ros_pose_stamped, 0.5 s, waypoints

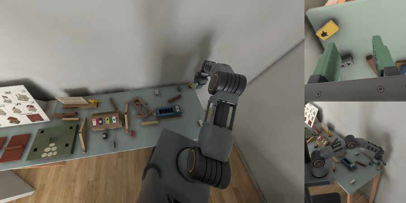R 636 65 112, -2 -1 -100, -84 -55 2, 50. Base. Head 24 61. Camera 1 193 775, 45 20 -87, 40 -92 0
pose: {position: {x: 0.6364, y: 0.0648, z: 0.1119}, orientation: {x: 0.880, y: -0.475, z: -0.005, w: 0.007}}
gripper: {position: 0.0497}
base: {forward: 0.0000, left: 0.0000, turn_left: 0.000}
head: {pan: 0.411, tilt: 1.058}

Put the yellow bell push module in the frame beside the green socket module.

pose: {position: {x: 0.6759, y: 0.1040, z: 0.0645}, orientation: {x: 0.964, y: -0.268, z: -0.002, w: 0.001}}
base: {forward: 0.0001, left: 0.0000, turn_left: 0.000}
